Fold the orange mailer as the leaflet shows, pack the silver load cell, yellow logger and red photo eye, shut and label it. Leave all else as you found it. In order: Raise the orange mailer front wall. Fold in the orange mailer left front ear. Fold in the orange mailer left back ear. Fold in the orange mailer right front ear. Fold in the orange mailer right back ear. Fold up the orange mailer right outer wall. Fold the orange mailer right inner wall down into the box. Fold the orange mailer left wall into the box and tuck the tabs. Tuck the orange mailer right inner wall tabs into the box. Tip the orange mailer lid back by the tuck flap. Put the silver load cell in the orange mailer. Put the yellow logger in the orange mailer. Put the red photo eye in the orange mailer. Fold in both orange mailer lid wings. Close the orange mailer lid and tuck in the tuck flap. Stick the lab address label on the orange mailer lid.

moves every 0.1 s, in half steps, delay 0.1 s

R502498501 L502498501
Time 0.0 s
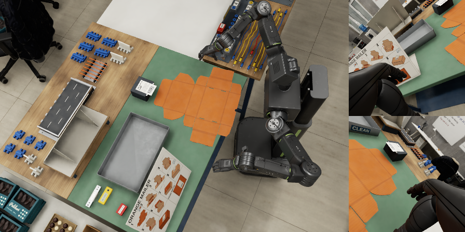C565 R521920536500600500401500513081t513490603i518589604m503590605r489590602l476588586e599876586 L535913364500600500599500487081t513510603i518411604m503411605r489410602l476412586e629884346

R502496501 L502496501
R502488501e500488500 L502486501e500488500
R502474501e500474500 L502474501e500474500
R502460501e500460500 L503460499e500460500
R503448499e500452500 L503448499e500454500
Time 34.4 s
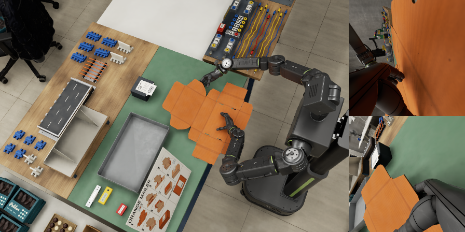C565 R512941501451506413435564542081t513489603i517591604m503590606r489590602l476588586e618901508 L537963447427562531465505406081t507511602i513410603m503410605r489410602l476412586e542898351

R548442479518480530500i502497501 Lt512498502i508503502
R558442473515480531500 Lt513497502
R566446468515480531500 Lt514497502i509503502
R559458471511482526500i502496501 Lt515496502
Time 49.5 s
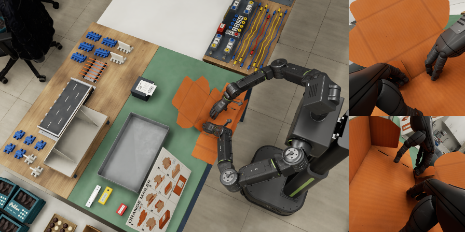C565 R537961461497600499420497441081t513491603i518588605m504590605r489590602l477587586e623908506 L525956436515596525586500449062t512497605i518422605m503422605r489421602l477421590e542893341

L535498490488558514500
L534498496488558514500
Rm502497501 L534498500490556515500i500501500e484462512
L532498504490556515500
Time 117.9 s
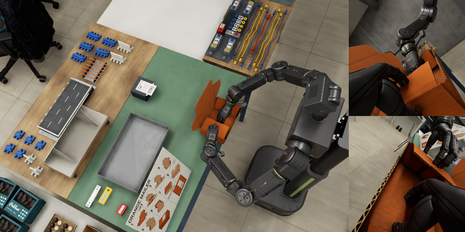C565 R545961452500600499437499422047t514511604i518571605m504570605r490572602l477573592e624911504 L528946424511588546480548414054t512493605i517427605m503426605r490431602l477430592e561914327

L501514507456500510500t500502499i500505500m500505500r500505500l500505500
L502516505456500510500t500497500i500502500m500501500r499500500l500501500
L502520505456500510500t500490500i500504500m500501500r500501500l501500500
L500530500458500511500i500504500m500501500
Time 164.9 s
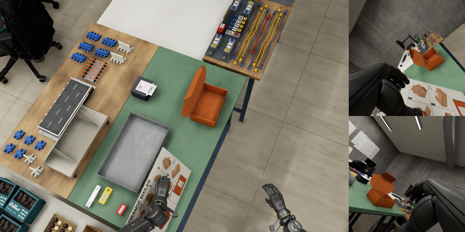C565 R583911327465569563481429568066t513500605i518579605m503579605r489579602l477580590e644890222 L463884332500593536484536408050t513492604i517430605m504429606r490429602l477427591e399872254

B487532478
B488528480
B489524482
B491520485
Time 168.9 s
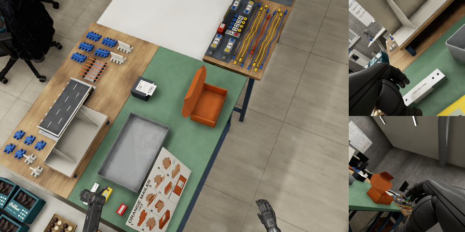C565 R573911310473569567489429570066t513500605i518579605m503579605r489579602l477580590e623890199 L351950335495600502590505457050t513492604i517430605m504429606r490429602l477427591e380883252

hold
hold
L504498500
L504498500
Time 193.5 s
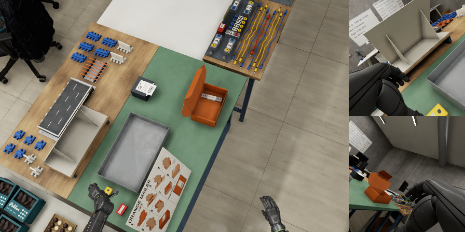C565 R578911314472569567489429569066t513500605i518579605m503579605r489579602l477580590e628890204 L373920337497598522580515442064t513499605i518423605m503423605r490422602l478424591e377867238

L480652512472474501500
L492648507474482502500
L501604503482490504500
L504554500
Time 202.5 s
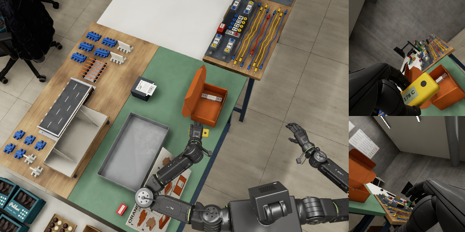C565 R624911412460569560476429566066t513500605i518579605m503579605r489579602l477580590e694890312 L505883404496591541482540410037t512488604i517438606m504438605r489438602l477442591e445873320

B554459517
B552460517
B550462516
B547464515
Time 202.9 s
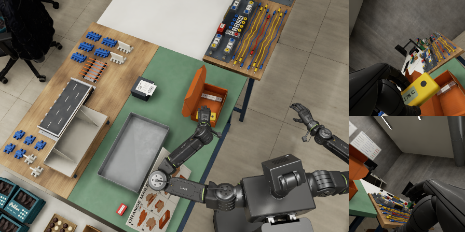C565 R633912440457569558473429565066t513500605i518579605m503579605r489579602l477580590e708890344 L514883426494591540487539409037t512488604i517438606m504438605r489438602l477442591e459873338

B544466513
B540469512
B536472511
B532475510
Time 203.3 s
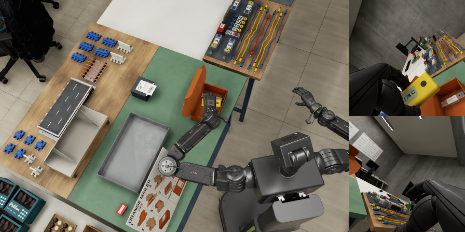C565 R639912463455569556470429564066t513500605i518579605m503579605r489579602l477580590e718890370 L521883444492591540491539409037t512488604i517438606m504438605r489438602l477442591e469873354

B527479509
B523482508
B518486506
B514489504
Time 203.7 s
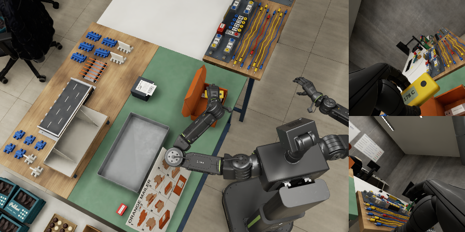C565 R643912478453569555468429563066t513500605i518579605m503579605r489579602l477580590e724890388 L525883456491591540493539408037t512488604i517438606m504438605r489438602l477442591e476873364

B509493503
hold
hold
Lt501483497r500502500
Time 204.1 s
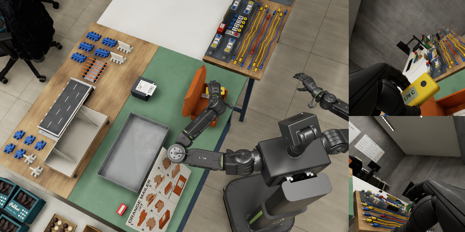C565 R644912484452569554468429562066t513500605i518579605m503579605r489579602l477580590e726890394 L527883460491591540494539408037t512488604i517438606m504438605r489438602l477442591e478873368

hold
hold
hold
hold
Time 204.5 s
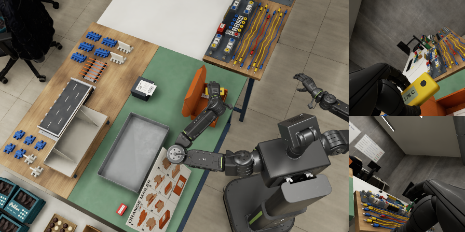C565 R643911483453569554467429562066t513500605i518579605m503579605r489579602l477580590e726890394 L526883459491591540494540408037t513488604i517438606m504438605r489438602l477442591e478873368

hold
hold
L505542512489510499500
L510586528479520497500
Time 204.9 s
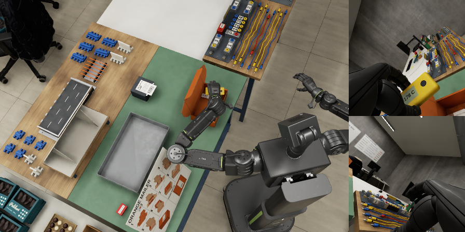C565 R643911483453569554468429562066t513500605i518579605m503579605r489579602l477580590e726890393 L526883459491591540494540408037t513488604i517438606m504438605r489438602l477442591e478873368

L510618540471526498500
L508622543470528497500
L500624541471528498500
L491624541472526496500
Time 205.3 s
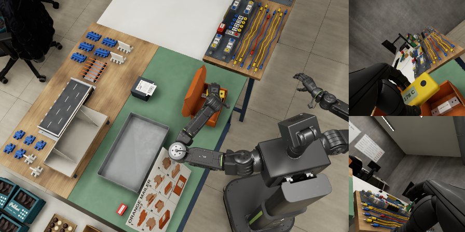C565 R643912483453569554467429562066t513500605i518579605m503579605r489579602l477580590e726890394 L528900465497596527482526405037t513488604i517438606m504438605r489438602l477442591e480878373

L480624541476524498500
L471622541478520499500
L466622536482516499500
L466624529488512500500e525536530
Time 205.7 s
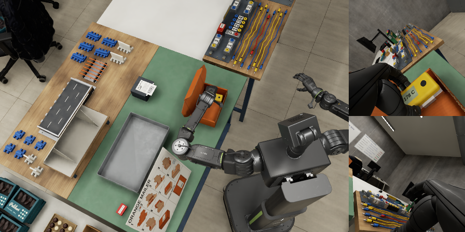C565 R643911483453569554468429562066t513500605i518579605m503579605r489579602l477580590e726890393 L525922473501599511468511406037t513488604i517438606m504438605r489438602l477442591e484885379

L473618520e521534520
L482612508
L492606502500500500500
L496598498
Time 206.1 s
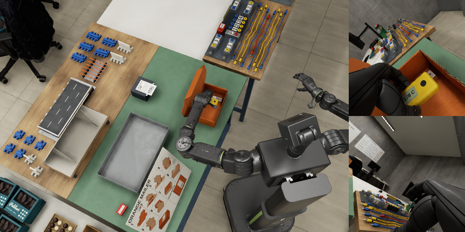C565 R643912483453569554467429562066t513500605i518579605m503579605r489579602l477580590e726890393 L521944477502600505463505407037t513488604i517438606m504438605r489438602l477442591e487891383

L499576497
L499550497
L501524498
L499508497
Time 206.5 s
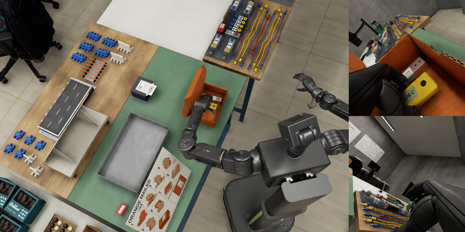C565 R643911483453569554467429562066t513500605i518579605m503579605r489579602l477580590e726890394 L520958477502600505463505407037t513488604i517438606m504438605r489438602l477442591e491897384

hold
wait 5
L501496498
hold
hold
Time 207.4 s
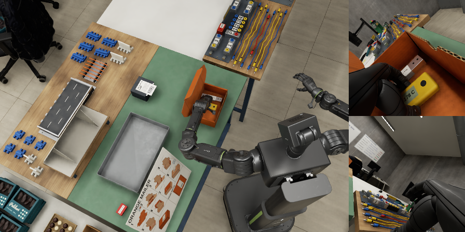C565 R643911483453569554468429562066t513500605i518579605m503579605r489579602l477580590e726890394 L520959477502600505463505407037t513488604i517438606m504438605r489438602l477442591e491898384

hold
Lt500488499i500507499m500503500
L499496497t500496500i500502500m500501500r500501500
L499494497t500501500i500499500m500499500r500499500l500499500
L499484497t500501500i500499500r500498500l500498500
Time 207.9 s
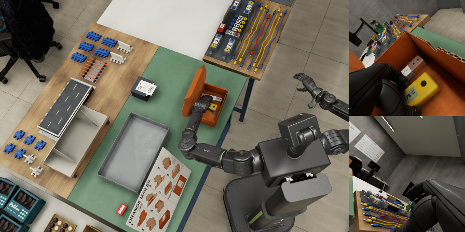C565 R643911483453569554468429562066t513500605i518579605m503579605r489579602l477580590e726890394 L520959477502600505463505407039t513489605i517437606m504437605r489438602l477442591e491898384

L501446498t500501500i500498500m500498500r500498500l500497500
L501404498t500502500i500498500m500497500r500497500l500497500
L501372498t500505500i500493500m500494500r500493500l500492500
L502364492502500501500t500509500i500488500m500489500r500488500l500484500
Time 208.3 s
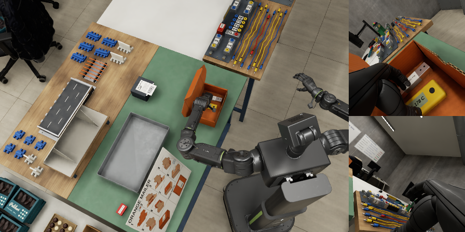C565 R643911483453569554468429562066t513500605i518579605m503579605r489579602l477580590e726890394 L520948477502600505463505407044t513491605i517435606m504435605r489435602l477439592e489895383

L518362471511496501500t500513500i500485500m500485500r500485500l500483498
L534366446519492503500t500515499i500485499m500483500r500486500l500485496e463448450
L540364431527488506500t500509499i500489499r501490500l500491496
L539360430529486505500r500494500
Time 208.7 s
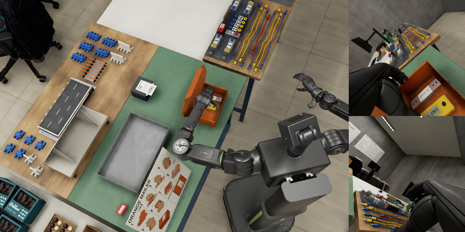C565 R643912483453569554468429562066t513500605i518579605m503579605r489579602l477580590e726890394 L524925472500599513466512407077t513506604i517417606m504417606r489418602l477420590e484886379

L525354443529486505500r500497500l499496498
L511350456529488505500
L499346465529488505500
L497354469528488504500
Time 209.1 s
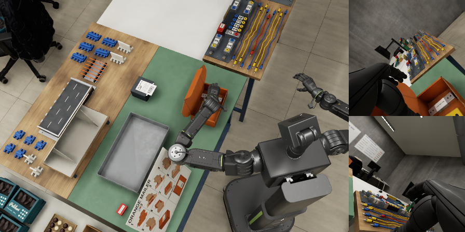C565 R643911483453569554468429562066t513500605i518579605m503579605r489579602l477580590e726890394 L527899463494595530473528408081t513508604i517413605m504413605r489413602l477414587e479878370

L497398476519492503500
hold
hold
hold
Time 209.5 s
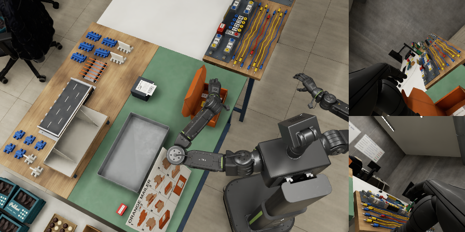C565 R643911483453569554468429562066t513500605i518579605m503579605r489579602l477580590e726890394 L527882460491591540476537410081t513508604i517413605m504413605r489413602l476414587e478872367

L498498499
hold
hold
B497502499
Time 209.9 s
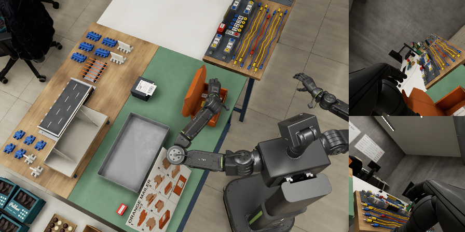C565 R643911483453569554467429562066t513500605i518579605m503579605r489579602l477580590e726890394 L527882460491591540476537410081t513508604i517413605m504413605r489413602l476414587e478872367

L501500498 B493505498
B488510496
B484514495
B479517493
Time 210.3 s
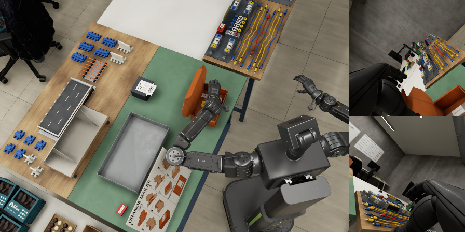C565 R643912479453569555468429563066t513500605i518579605m503579605r489579602l477580590e725890390 L526882457491591540475537410081t513508604i517413605m504413605r489413602l476414587e476872364

B474520492
B469524490
B465528489
B462531488
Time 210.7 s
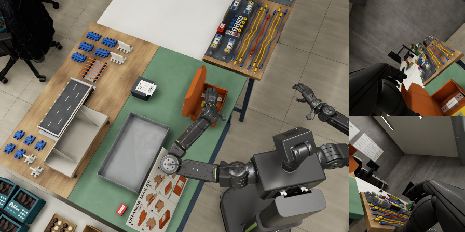C565 R640912464454569556470429564066t513500605i518579605m503579605r489579602l477580590e720890374 L522882445492591540473537411081t513508604i517413605m504413605r489413602l476414587e470872355

B459534487
B455536486
B452538485
B450540484
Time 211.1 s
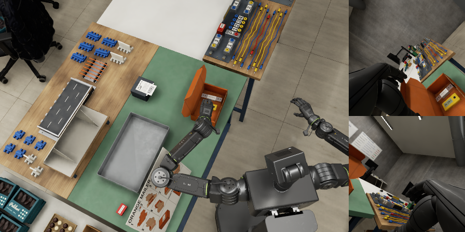C565 R633912441457569558472429565066t513500605i518579605m503579605r489579602l477580590e710890349 L515882427494591540469537412081t513508604i517413605m504413605r489413602l476414587e460872340

B448543483
B446544483
B445545482
B444546482
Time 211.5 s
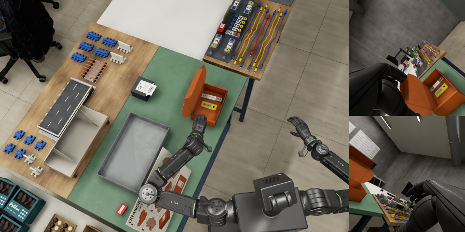C565 R624911414460569560476429566066t513500605i518579605m503579605r489579602l477580590e697890318 L506882405496591541465537414081t513508604i517413605m504413605r489413602l476414587e447872321

B443547482
B443546482
B443546482
B444545482
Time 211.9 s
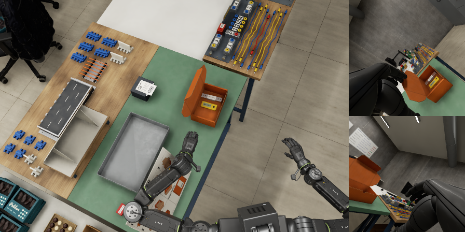C565 R613911384463569562479429567066t513500605i518579605m503579605r489579602l477580590e680890285 L494882383498591541460537416081t513508604i517413605m504413605r489413602l476414587e431872302

B445545482
B447543483
B449542484
B451540485
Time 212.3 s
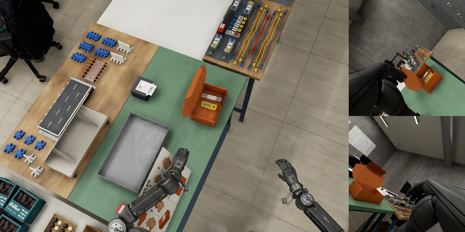C565 R601911357467569564483429568066t513500605i518579605m503579605r489579602l477580590e663890254 L482882361500591541456537418081t513508604i517413605m504413605r489413602l476414587e415872284

B454537485
B457534486
B460532487
B464530489
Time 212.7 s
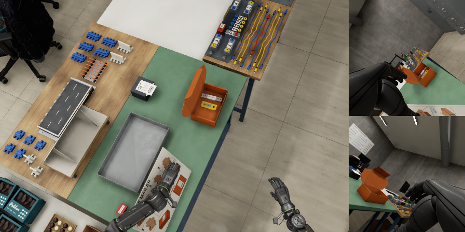C565 R590911334469569565486429569066t513500605i518579605m503579605r489579602l477580590e647890229 L471882344502591541452537420081t513508604i517413605m504413605r489413602l476414587e401872270

B468526490
B472522491
B476519492
B481515494
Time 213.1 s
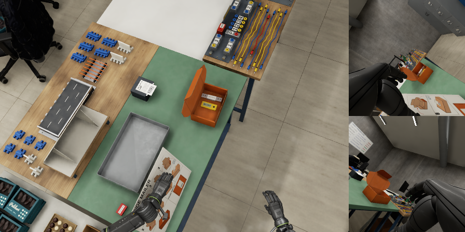C565 R582911319472569566488429569066t513500605i518579605m503579605r489579602l477580590e635890211 L463882333504591541450537422081t513508604i517413605m504413605r489413602l476414587e390872260

B486511496
B490507497
B495504498
hold
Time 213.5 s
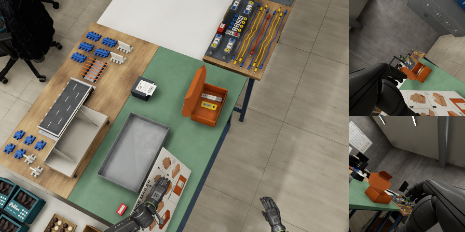C565 R578911313472569567489429569066t513500605i518579605m503579605r489579602l477580590e629890203 L460882328504591541449537422081t513508604i517413605m504413605r489413602l476414587e385872256

hold
hold
hold
hold
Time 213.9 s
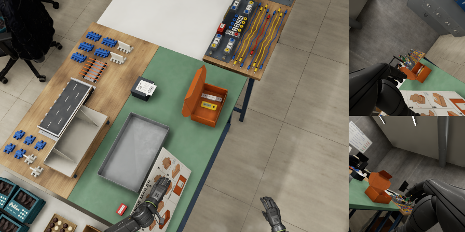C565 R579912314472569566489429569066t513500605i518579605m503579605r489579602l477580590e629890203 L461883329504591540449537422081t513508604i517413605m504413605r489413602l476414587e385872255

hold
hold
hold
hold
